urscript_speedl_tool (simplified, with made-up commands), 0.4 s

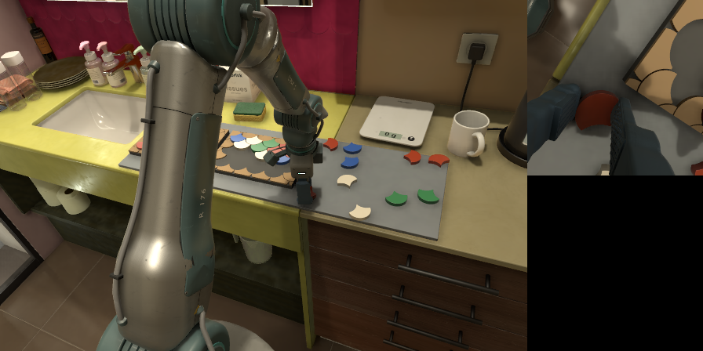R 24 653 681, 2 98 18, 9 -18 98, 37. Base. Camera 1500, -8 67 74, 99 12 0

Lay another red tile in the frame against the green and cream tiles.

speedl(in_tool([0.004, 0.011, -0.041, 0.00, 0.00, 0.00]), a=5)
rq_move(167)
set_base([0.000, 0.000, 0.000])
